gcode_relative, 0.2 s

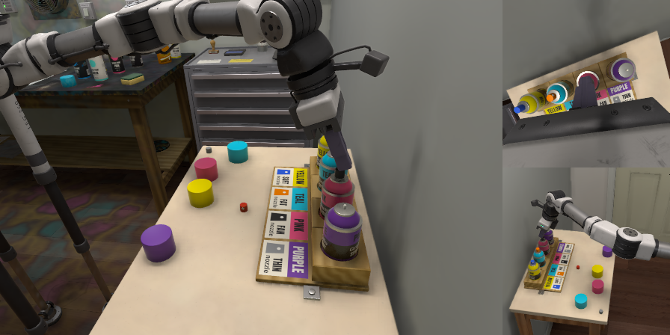R 922 -320 998, 37 -14 -92, -35 -94 0, 0. Camera 766 -722 1248, 3 85 -52, 100 -6 -6

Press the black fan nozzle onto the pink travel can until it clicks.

G91 G1 X-0.3 Y0.6 Z-11.4 A0.4 B0.7 C0.0 S0.0
